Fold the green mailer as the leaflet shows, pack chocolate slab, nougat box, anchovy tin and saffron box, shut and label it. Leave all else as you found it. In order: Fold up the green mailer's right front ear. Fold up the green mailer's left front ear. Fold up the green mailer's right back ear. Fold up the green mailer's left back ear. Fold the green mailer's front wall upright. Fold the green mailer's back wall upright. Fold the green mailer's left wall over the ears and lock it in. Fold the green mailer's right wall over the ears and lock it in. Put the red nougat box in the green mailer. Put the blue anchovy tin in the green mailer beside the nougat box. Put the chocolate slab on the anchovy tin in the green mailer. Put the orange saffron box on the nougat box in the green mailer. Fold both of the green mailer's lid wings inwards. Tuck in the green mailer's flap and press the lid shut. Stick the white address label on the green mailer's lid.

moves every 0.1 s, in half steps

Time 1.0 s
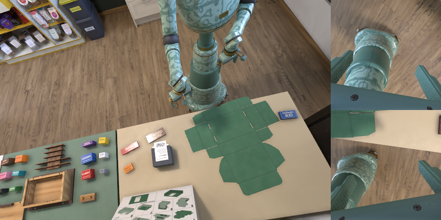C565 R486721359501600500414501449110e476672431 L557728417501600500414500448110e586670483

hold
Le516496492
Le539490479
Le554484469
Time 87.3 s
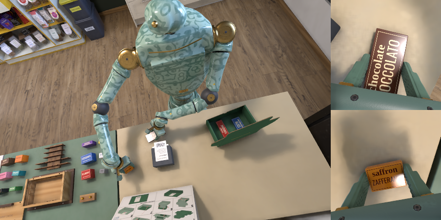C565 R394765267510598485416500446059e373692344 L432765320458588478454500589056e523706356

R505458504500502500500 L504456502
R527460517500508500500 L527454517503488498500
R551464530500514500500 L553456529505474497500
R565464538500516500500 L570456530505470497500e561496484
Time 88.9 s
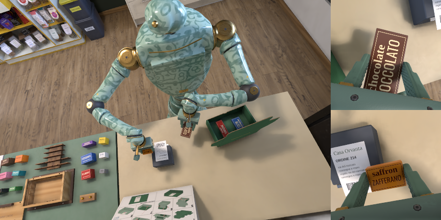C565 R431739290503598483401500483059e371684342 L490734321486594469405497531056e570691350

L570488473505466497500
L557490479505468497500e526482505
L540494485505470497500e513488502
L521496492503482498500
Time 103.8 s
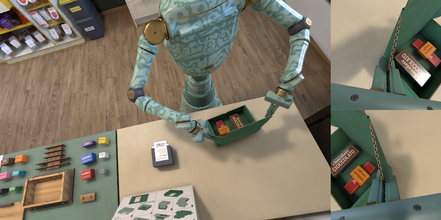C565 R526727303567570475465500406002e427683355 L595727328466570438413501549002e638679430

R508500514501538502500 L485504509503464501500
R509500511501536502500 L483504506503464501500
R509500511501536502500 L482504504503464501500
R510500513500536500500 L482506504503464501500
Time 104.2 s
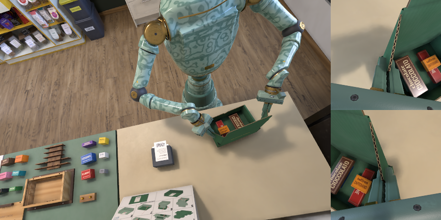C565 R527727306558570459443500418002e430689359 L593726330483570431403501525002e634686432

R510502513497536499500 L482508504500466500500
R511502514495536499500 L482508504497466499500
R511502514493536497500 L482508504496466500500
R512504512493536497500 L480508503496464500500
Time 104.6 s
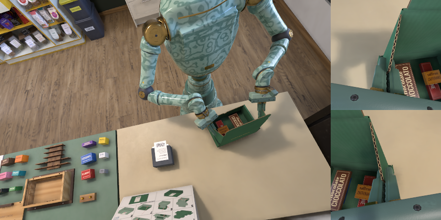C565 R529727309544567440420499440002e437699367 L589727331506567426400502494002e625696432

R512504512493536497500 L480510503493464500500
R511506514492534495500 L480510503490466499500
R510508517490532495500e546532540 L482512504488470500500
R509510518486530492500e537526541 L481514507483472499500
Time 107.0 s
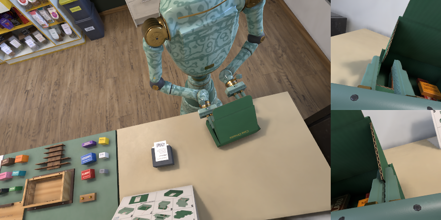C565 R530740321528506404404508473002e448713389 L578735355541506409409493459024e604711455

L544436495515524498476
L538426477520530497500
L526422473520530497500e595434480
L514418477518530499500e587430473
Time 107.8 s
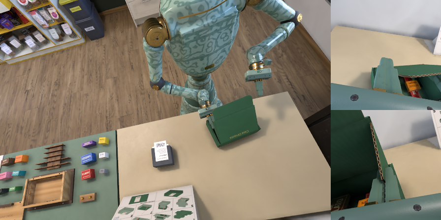C565 R530740321528506404404508473002e448713389 L585704349503530405400501498000e639684450

L436460487520530497500e514472438
L421480485521532499500e500484427
L416496485519530500500e486498427
L413502485512518500500e465522428
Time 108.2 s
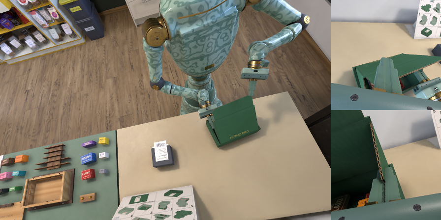C565 R530740321528506404404507473002e448713389 L569697346480545413403501523000e639681435

L413504485504506500500
L415510484
L420516481
L439524481
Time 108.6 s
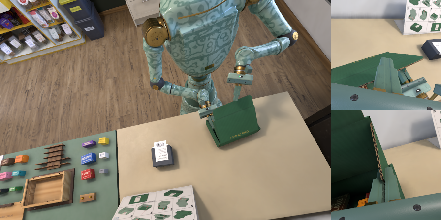C565 R530740321528506404404507473002e448713389 L551699342478547415403500525000e625691422

L460534484
L480554494e486514504
L493570504
L496570516
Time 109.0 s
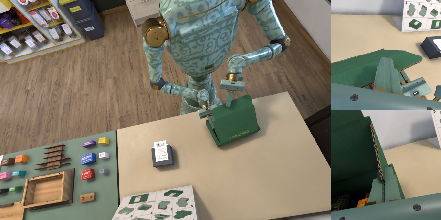C565 R530740321528505404404508473002e448713389 L546709340478546414403500525000e620695422

L496566524
L501562509
L506558491
L512546474
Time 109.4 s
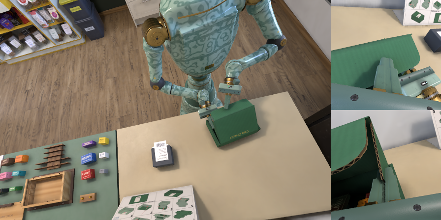C565 R530740321528505404404507473002e448713389 L545721341478546414403500525000e619698426

L514536466e503492482
L514522468
L512514477
R501498502 L503504498
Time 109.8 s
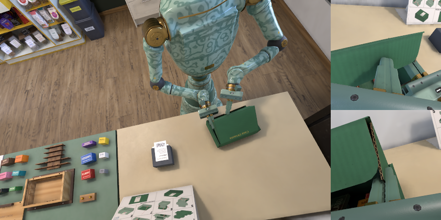C565 R530740320527506404404507473002e448713389 L547726336477546414403500526000e619697424

L498498515
L493486527
L493476530
L495484519
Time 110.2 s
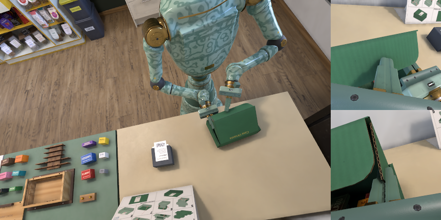C565 R530740320527505404404507474002e449713389 L545723340478547414403500525000e619698426

L498494508
hold
hold
hold
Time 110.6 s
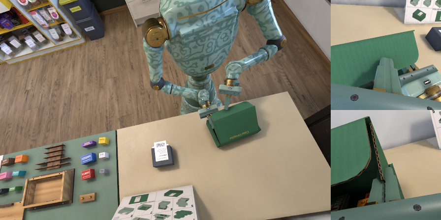C565 R530740321527506404404507474002e448713389 L545723341478547414403500525000e619699426

R501498502500500500522
hold
hold
L502500499
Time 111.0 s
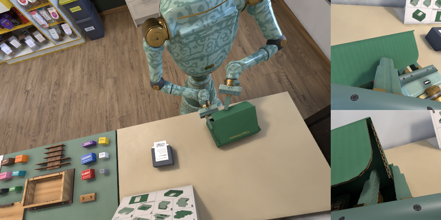C565 R530740321527506404404507474024e449713389 L545723341478547414403500525000e619699426

R498500504
R495500515
R493498527
R489496540
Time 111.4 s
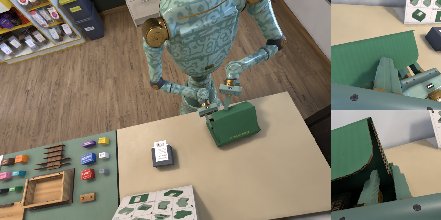C565 R529740324527506404404507473024e447713391 L545723341478547415403500525000e619698426

R484498550501498502500
R476500550511490507500
R468502540522482513476
R461510512527478517500e421464473
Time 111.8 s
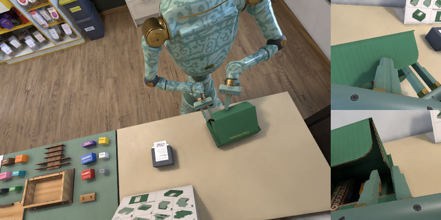C565 R524740334533515407406505467022e437711395 L545723341478547414403500525000e619698426

R465516484527478517500e431458453 L500502500
R491516466527478517500 L501506497
R512516462527478517500 L502514496
R518516472527478517500 L500524504
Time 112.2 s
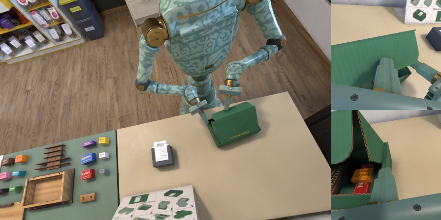C565 R521743328544537419412500452000e427704384 L545724341478547414403500525000e619698427

R514516484525480515500 L497536514
R506520494515488510500 L496542516e496508512
R502522499 L497540511e496506509
R500516500 L501536502
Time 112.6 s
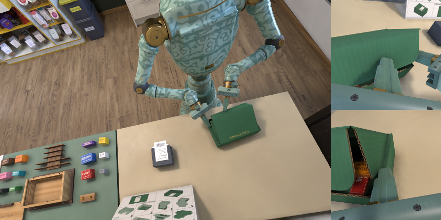C565 R523746326549549427417500444000e427701378 L545731343478546414403500525000e618700429

R498516501503500501500 L504532491
L505522485
L505514485
L504510488
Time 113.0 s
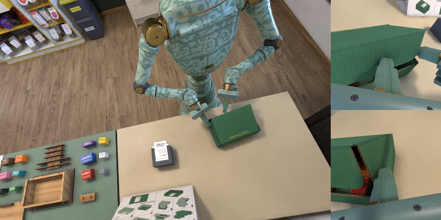C565 R523746326549548427417500444000e427701378 L545736342477547414403500526000e617701429

L505512492
L502520499
L501528502
L500532504
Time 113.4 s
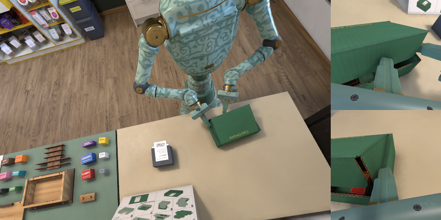C565 R523746326549548427417500444000e427701378 L545740342477547414403500526000e616702430

L499534505
L501522502
L499508503
L497500514e503502505
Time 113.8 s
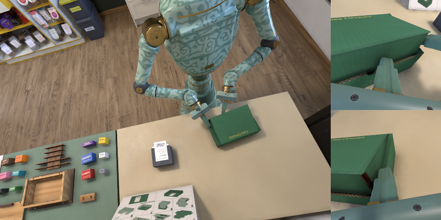C565 R523746326549548427417500444000e427701378 L544745344477547414403500526000e614704432

L492500526
L494500520
L497498507
hold
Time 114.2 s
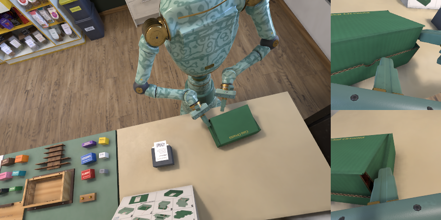C565 R523746326549548427417501444000e427701378 L543745348478547414403500525000e614704434

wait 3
L501500497
hold
hold
L501498497502500499500
L507486500511498498500
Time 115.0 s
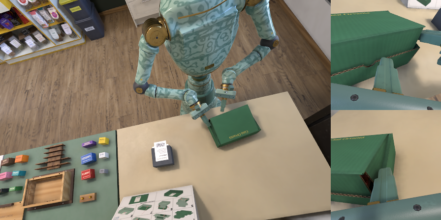C565 R523746326549548427417501444000e427701378 L543744347478547415403500525000e614704434

L513472506520494495500
L518456506525494494500
L521444499526494493500
L521450478526494493500e505476450
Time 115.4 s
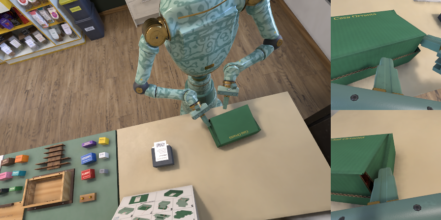C565 R523746326549548427417501444000e427701378 L547736348483561423402500521000e617701430

L520466455526494493500
L516502450
L512538462
L509556480
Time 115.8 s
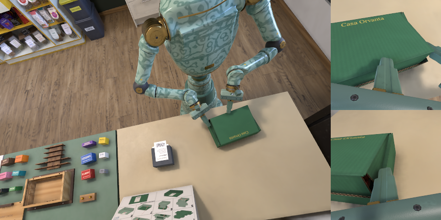C565 R523746326549548427417501444000e427701378 L550734341487570430402500519000e616698421

R498512501 L505560492
R487498501 L502552499
R471482502501498506540 L500536500
R450472498492494514540e455464488 L499520503
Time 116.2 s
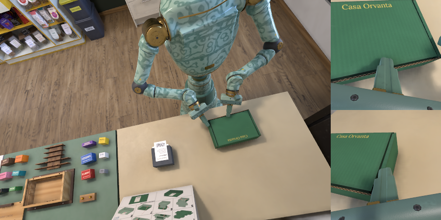C565 R520745326549549428417499444000e424699377 L551746340487570430402500519000e614700423

R436470495483490522540e447454486 L499502503
R427474491479486527514e443448490 L498484501502500499500e506492491
R424476490477486528500e441444496 L502466499503502498500
R421476490477486528500e446442500 L514462489511508495500
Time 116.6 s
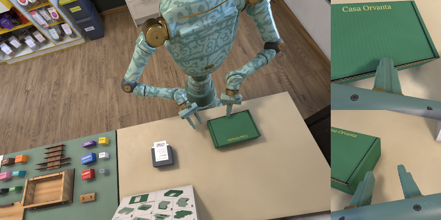C565 R505739324547547425425476438041e412688375 L551743340487571431402501519000e615699422

R421480490477486528500e448440503 L528468481520514490500
R421482490477486528500e452438506 L536468474525518487500
R419484491477488528500e456440508 L537468473525520487500
R418486492477488528500e460440508 L537468473525520487500
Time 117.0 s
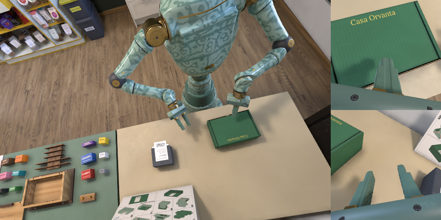C565 R487735322545544422439451438041e401674376 L558736335486582445405504531000e621688412

R418488492476486526500 L536468474526518489500
R419490491476486526500 L536468474526518489500
R417492490477486528500 L537466473525518487500
R419494491479486527500 L537468473525518487500
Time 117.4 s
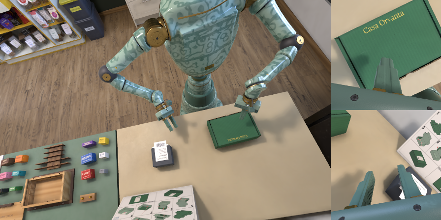C565 R469733320545539420458430443041e394661378 L566729329487592464411505545000e622677402

R417496490477486528500 L536468474527518486500
R417498490477486528500 L532470476528520488500
R419498491477486528500 L529474478526520489500
R427498491477488528500 L523480484525518487500
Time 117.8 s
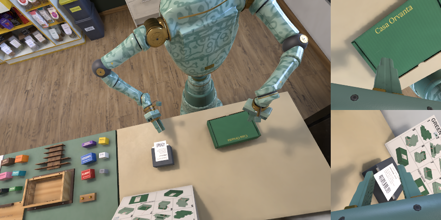C565 R451732317546534418480414453041e391652380 L573723324492598485419502559000e618668392

R434500491477488528500 L517484490522516486500
R447500495477486528500 L509490495514510492500
R463500497478488525500
R480500498486492516500
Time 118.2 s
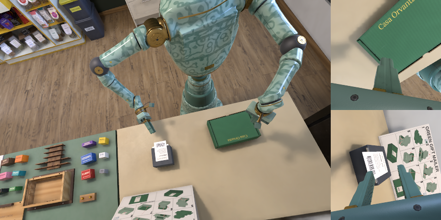C565 R440732315548529417502405468041e390650380 L575721322497600496424500565000e613663387

hold
hold
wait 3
L501500502
hold
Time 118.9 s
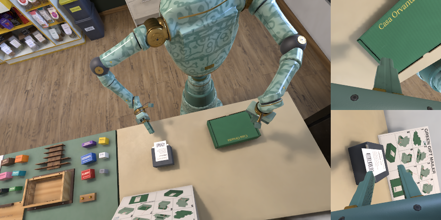C565 R439732315549529417505405470041e390650380 L575721322497600496424500565000e613664387

hold
R501512497 L500498488500506500500
R503528493500502500500 L498498473500514500500
R508542486 L495498468500516500500
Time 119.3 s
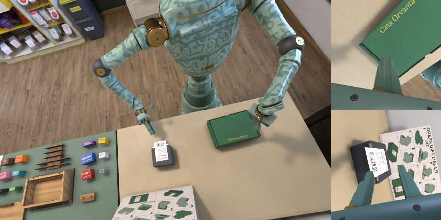C565 R440736314548529417504405470041e391653380 L575721319497600496428500570000e610663386

R510550478 L498498473500514500500
R517546466 L501498486500508500500
R522534459500502500500
R519520465
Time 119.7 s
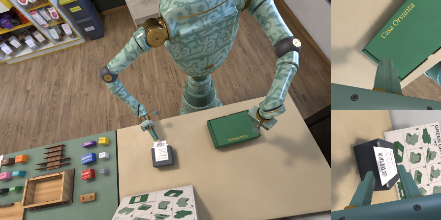C565 R444745306548528417504405470041e395665379 L575721316496600497432500573000e606663384

R511510479501502502500 L500500500
R505504490
R503500493500502500500
hold
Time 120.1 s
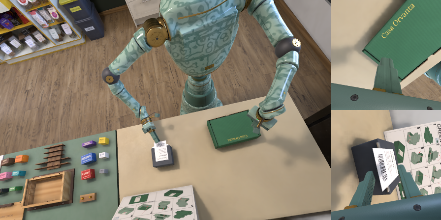C565 R445746304547529416504405470041e396668378 L575721316497600497432500573000e606663384

hold
hold
R501500502500500500460
hold
hold
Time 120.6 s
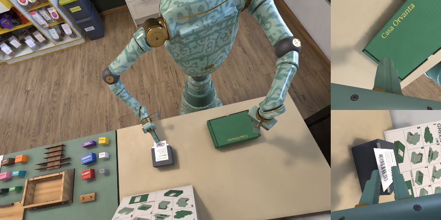C565 R445746304547529416504405470006e396668378 L575721316497600497432500573000e606663384

hold
R499492503
R499482505
R496464509
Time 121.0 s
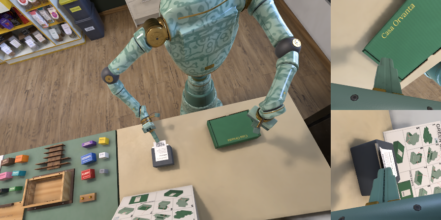C565 R445745304547529416504405469000e396666378 L575721316497600497432500573000e606663384

R498442513
R498430515
R498426515
R517442513
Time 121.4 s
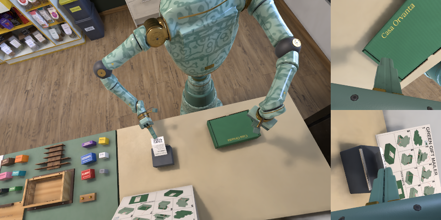C565 R444731307546529416504405469000e391653379 L575721316497600497432500573000e606663384

R554472512498498501500
R583494513
R595500514499496498500
R595500514e519546486
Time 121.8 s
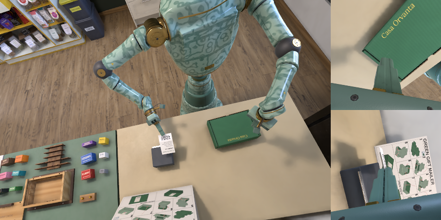C565 R459728310548529417505405470000e392656379 L575721316497600497432500573000e606663384

R598500515
R598498515500498500500
R596500516
R595500514500496500500
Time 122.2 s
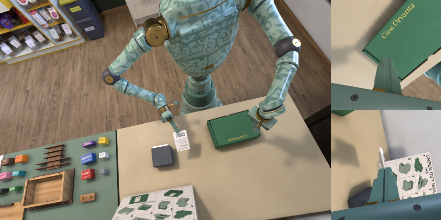C565 R480728314549529417505405470000e398668376 L575721316497600497432500573000e606662384

R595500514
R596500516e549558477
R596500516500498500500e555558478
R598498515e560558482
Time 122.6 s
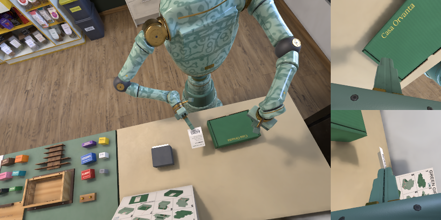C565 R502728317550528418505405470000e409682372 L575721316497600497432500573000e606663384

R595500514501496502500
R595500514
R596500516
R596500516500498500500
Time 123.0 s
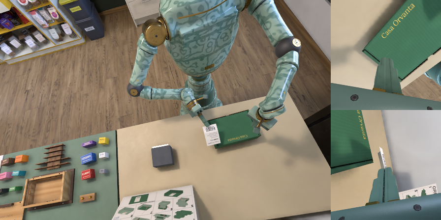C565 R522728321552529419506405470000e424694369 L575721316497600497432500573000e606662384

R596500516e582540488
R591500515502496499500
R584500515
R568500512500498500500
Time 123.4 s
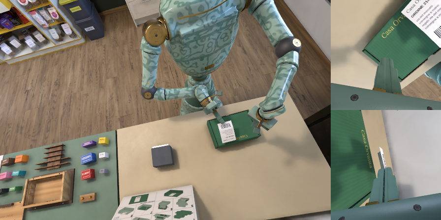C565 R540728323553529421507405470000e441701368 L575721316497600497432500573000e606663384

R552498508500498500500
R534498505
R514498503500498500500
hold
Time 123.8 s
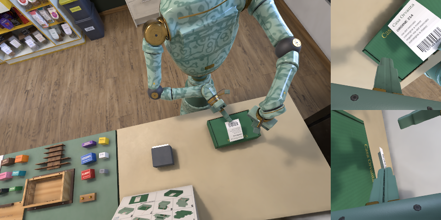C565 R550728325554529421507405470000e448704368 L575721316497600497432500573000e606663384

hold
hold
R495508510 L485510498489492509500
R489518521500502500500 L466522495480482517500
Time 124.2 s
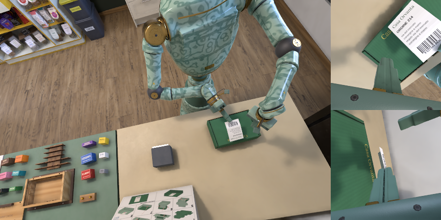C565 R550729326554529421507405470000e448704369 L574722315494600494430501572000e607664385

R488530526e496508516 L454534493478476518500
R491542527e499508517 L440542490478476518500
R493544523e501510518 L432550488476478519500
R495542519e503510517 L433552487478480518500
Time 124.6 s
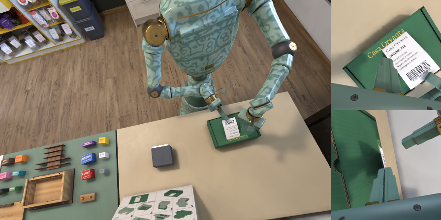C565 R548737331554529421507405470000e447706373 L562730313484596475419501558000e607673389

R497532514e505508511 L447556490487486513500
R498522508 L461558493
R498514504 L479552496
L493540500
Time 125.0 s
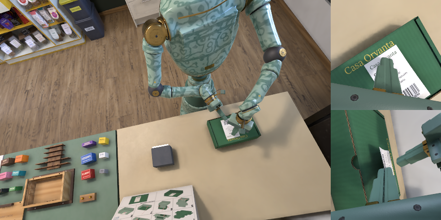C565 R547742333554529421507405470000e448707375 L553743311480593469415500553000e600680390

L500530500
R501498502 L501524502
L501514502
hold
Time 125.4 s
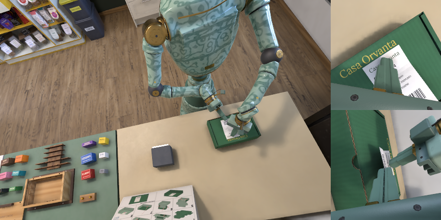C565 R547742333554529421507405470000e448707375 L553747311480593468415500553000e598681390

L500508500
hold
hold
R500500500500500500514
hold
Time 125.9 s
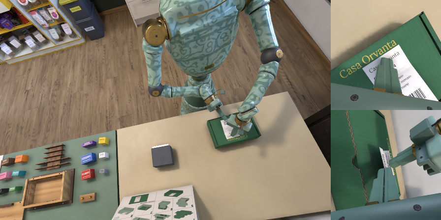C565 R547742333554529421507405470000e448707375 L553747311480593469415500553000e598681390

hold
hold
R494496509
R484490524
